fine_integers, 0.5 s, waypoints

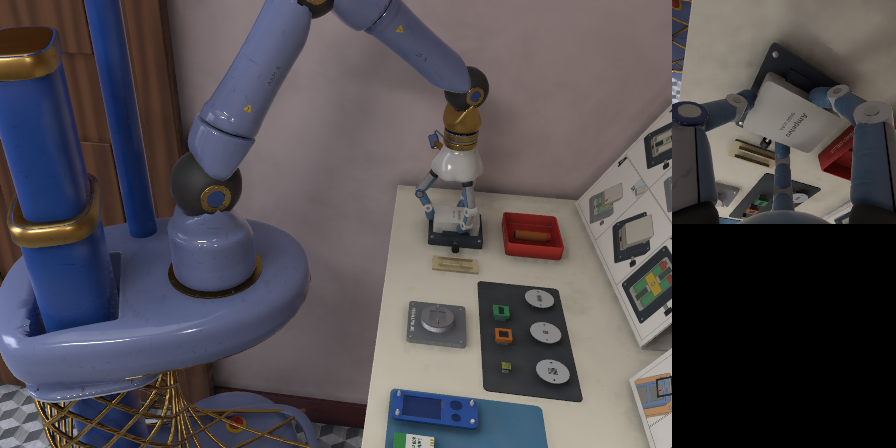R 507 33 36, 2 0 -100, 92 -40 1, 60, tips 0 -37 145, 33 17 146, -35 18 146. Base. Camera 30 -908 681, 22 81 -54, 97 -25 2
50684,3267,3593,26162,17225,200,5958,0,-3704,14495,3329,1691,14563,-3465,1789,14559,0,0,0

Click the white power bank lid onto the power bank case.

50677,3184,3771,26181,17246,147,6508,0,-4036,14524,3562,1862,14624,-3737,1954,14624,18,-6,0
